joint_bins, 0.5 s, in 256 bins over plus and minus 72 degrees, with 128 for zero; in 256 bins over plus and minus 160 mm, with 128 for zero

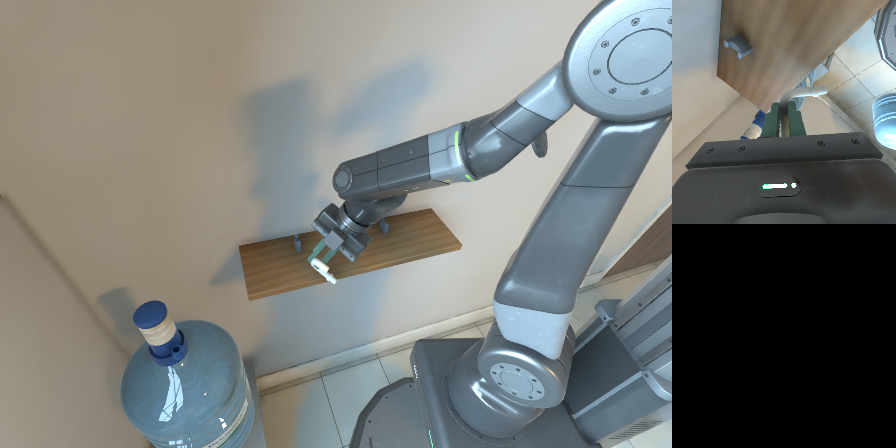R joints 39 18 109 35 34 55, 386 -245 922, 50 0 -87, -74 52 -43, 11. Torso joints 398. Base. Camera 402 235 1465, -8 -74 -67, -100 5 6

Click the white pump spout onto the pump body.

131 138 128 198 129 48 1 128 128 128 128
